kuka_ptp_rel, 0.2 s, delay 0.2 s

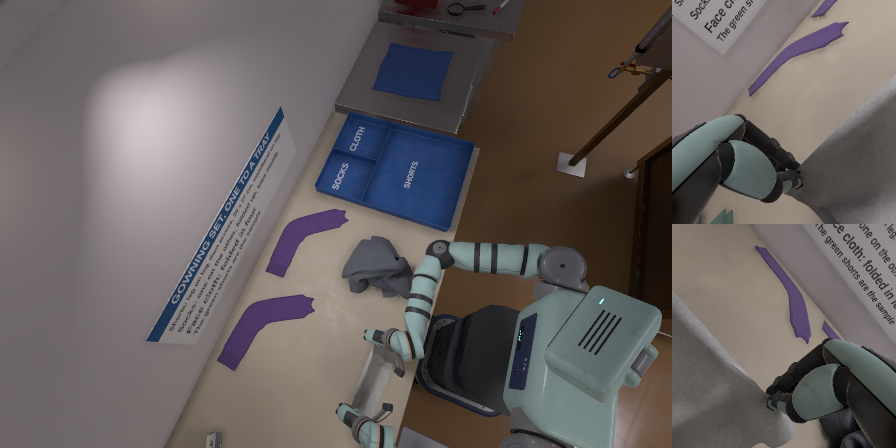R joints 80 12 -68 93 76 -119 129, 468 103 89, 0 0 -100, 100 0 0, 0, tips 12 35 104, 18 42 106, 3 40 105. L joints 44 86 -45 123 72 -69 78, 471 322 89, 0 0 -100, -100 0 0, 0, tips 12 -32 104, 18 -42 105, 3 -43 106. Torso joints 252. Base. Camera 462 163 1213, 22 -33 -92, -92 -37 -10

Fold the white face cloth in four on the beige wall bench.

R: PTP_REL {A1 -1.00, A2 -0.60, A3 -0.77, A4 -3.15, A5 -3.31, A6 4.13, A7 -3.17}
R: SET_middle({middle_x 0.2, middle_y -1.4, middle_z -0.8})
L: PTP_REL {A1 -0.42, A2 -2.68, A3 -0.77, A4 -3.01, A5 -2.08, A6 1.01, A7 -1.33}
